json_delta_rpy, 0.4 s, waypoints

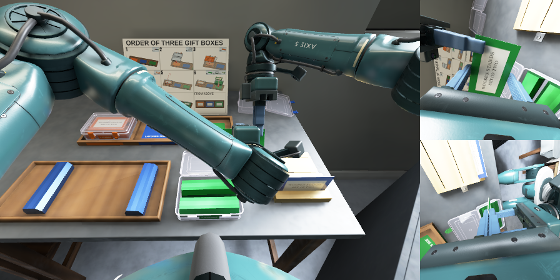R 465 -119 177, -55 0 -84, -84 0 55, 1. L 442 -68 153, 84 0 -55, -55 0 -84, 80. Base. Head 0 43. Camera 112 0 477, 73 0 -68, 0 -100 0

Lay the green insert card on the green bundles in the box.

{"right": {"position": {"x": 0.3, "y": 0.1, "z": 0.5}, "rotation": {"roll": 0.1, "pitch": 0.0, "yaw": 0.0}, "grip": 0.27}, "left": {"position": {"x": 0.1, "y": 0.1, "z": 0.1}, "rotation": {"roll": 0.0, "pitch": 0.1, "yaw": 0.0}, "grip": 0.70}, "base": {"forward": 0.0, "left": 0.1, "turn_left": 0.0}}
